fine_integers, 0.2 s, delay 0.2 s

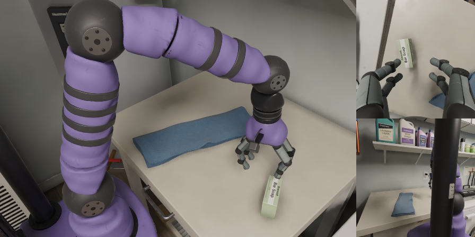R 438 -187 1020, 0 -8 -100, -39 92 -7, 61, tips 18 -38 147, 18 38 146, -18 38 147, -18 -38 147. Camera 18 -472 1582, 42 65 -63, 80 -60 -9
43833,-18730,101952,6234,-30611,1159,6070,1797,-3833,14673,1842,3837,14642,-1842,3833,14667,-1842,-3838,14653

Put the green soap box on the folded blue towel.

43673,-22713,99804,8471,-30251,63,6115,1796,-3854,14674,1842,3873,14646,-1842,3866,14670,-1842,-3873,14656
